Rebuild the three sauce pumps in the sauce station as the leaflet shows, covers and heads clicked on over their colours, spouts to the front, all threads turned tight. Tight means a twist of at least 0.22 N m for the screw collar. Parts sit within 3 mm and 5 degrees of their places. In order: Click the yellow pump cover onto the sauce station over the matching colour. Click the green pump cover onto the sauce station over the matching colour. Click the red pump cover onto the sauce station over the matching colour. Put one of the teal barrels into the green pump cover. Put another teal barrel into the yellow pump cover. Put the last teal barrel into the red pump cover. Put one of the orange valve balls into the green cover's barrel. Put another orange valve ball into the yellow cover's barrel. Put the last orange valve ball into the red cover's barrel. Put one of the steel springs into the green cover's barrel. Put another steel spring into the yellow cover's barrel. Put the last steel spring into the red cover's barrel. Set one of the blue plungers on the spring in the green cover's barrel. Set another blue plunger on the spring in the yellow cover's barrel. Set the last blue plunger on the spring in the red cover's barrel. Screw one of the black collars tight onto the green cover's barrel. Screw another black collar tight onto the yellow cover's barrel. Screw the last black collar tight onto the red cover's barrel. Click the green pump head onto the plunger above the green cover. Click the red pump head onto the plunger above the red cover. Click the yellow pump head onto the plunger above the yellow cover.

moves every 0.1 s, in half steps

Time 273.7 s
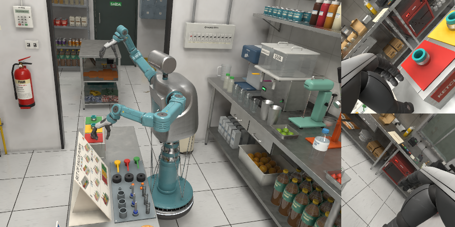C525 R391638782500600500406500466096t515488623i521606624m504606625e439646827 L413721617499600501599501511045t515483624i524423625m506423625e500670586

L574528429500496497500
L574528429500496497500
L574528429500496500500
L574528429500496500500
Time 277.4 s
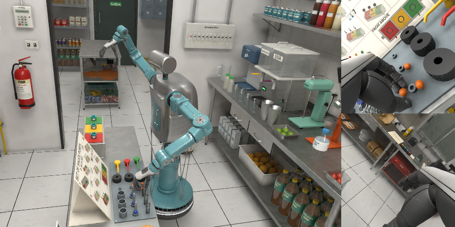C525 R391639782500600500406500466096t515488623i521606624m504606625e439646827 L479756554501600500597499523017t515474625i524442626m506442625e556674589

Lt500491499i500505500m500505500
L498504501i500505500m500505500
L498488504t500498500i500506500m500505500
L495468512t501495499i500502499m500501499
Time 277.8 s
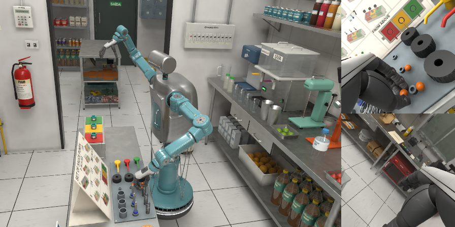C525 R391639782500600500406500466096t515488623i521606624m504606625e439646827 L478755554501600500597499523010t515471625i524446627m506446626e556674590

L480454529500502500500t501491498i499503498m500503498
L465454552500504500500t501486496i498503497m500503497
L449458570500506500500
L441462582500506500500t501487496i499507498m499506497
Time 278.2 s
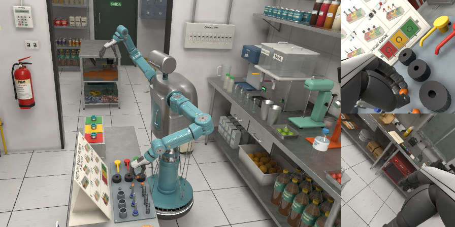C525 R391638782500600500406500466096t515488623i521606624m504606625e439646827 L472746564500600500598500521008t515468624i524445625m507445625e558672590

L436468589500506500500t501488497i499508498
L437470591501506502500
L436474592501506502500
L436476592501506502500
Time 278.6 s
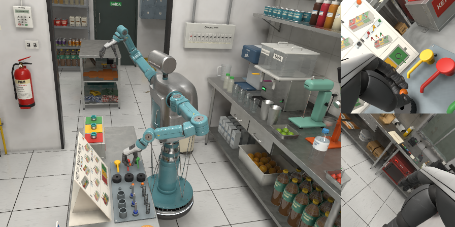C525 R391638782500600500406500466096t515488623i521606624m504606625e439646827 L457739586500600500599500516007t515468625i524446626m506446625e552672588

L436476592502508499500
L437476591502508499500
L436476589500506500500
L435478590501506502500e409500484
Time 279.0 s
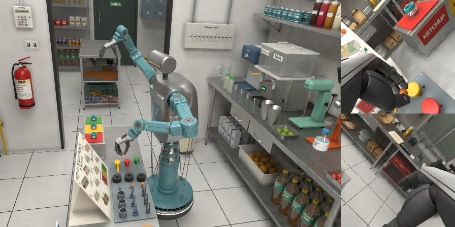C525 R391638782500600500406500466096t515488623i521606624m504606625e439646827 L443734605500600500599500511007t515468625i524446626m506446625e537674583

L436478592501506502500
L437476591500506500500
L437478591500506500500
L435478590500506500500
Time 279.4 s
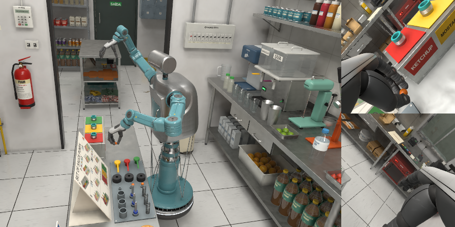C525 R391638782500600500406500466096t515488623i521606624m504606625e439646827 L429729625500600500600500507007t515468625i524446626m506446625e516674582

L436476592500506500500
L436476592500508500500e391488531
L436476592501508502500e394484538
L437476591501506502500e399486547
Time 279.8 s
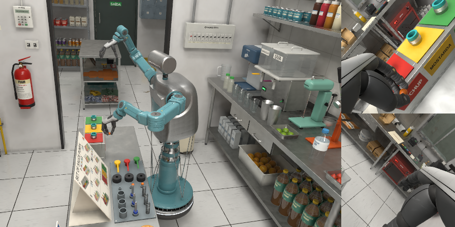C525 R391639782500600500406500466096t515488623i521606624m504606625e439646827 L416724645500600500600500502007t515468625i524446626m506446625e492672589

L437478591500506500500e404490553
L436476592500506500500e409488562
L437478591501506502500e417488566
L435476590500506503500
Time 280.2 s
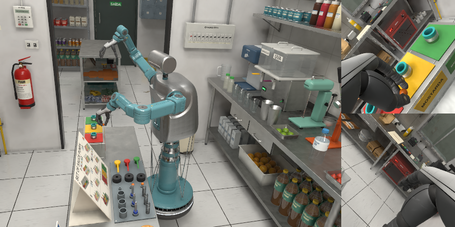C525 R391639782500600500406500466096t515488623i521606624m504606625e439646827 L402719664500600500600500497007t515468625i524446626m506446625e472669602

L435480590498506501500
L436480592501506502500
L436484592501508502500i498508497m500505498
L437488591501508502500e449492592
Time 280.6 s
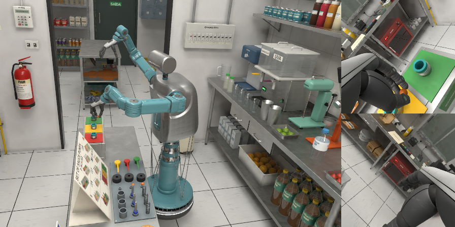C525 R391638782500600500406500466096t515488623i521606624m504606625e439646827 L388715684501600500600499492007t515468625i525446626m506446625e458668620

L443500581500506503500
L452512568500504503500
L470526543
L486530517501502502500
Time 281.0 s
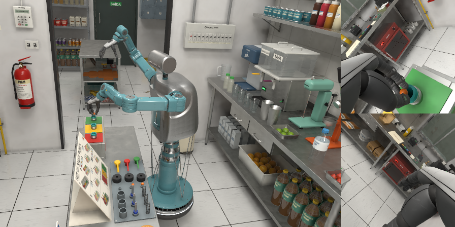C525 R391639782500600500406500466096t515488623i521606624m504606625e439646828 L380718696500600500599500490007t515468625i525446626m506446625e451669636

L494522502
hold
hold
hold
L497500497t501494498i499504498m500502499
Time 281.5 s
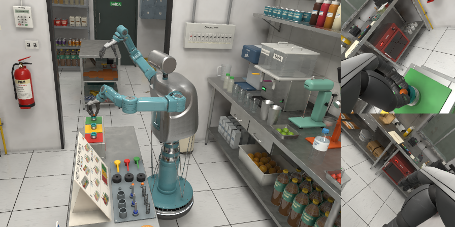C525 R391638782500600500406500466096t515488623i521606624m504606625e439646828 L379720697500600500599500489007t515468625i525446626m506446625e451671637

L496498498t500499500i500501500m500501500
Lt500501500i500499500m500499500
L498498501t500501500i500498500m500498500
L499496498t500502500i500497500m500497500
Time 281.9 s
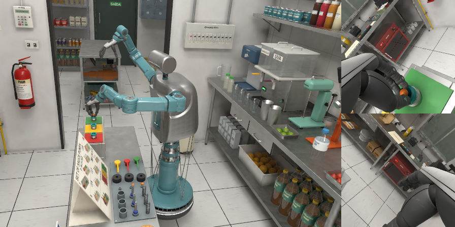C525 R391638782500600500406500466096t515488623i521606624m504606625e439646828 L379720696500600500599500489011t515470625i525445626m506445625e450671637

L500492497t500502500i500497500m500497500
L506480492t500507500i499488500m500489500
L514470483t500507500i499488500m500488500
L529474460499502498500t500504500
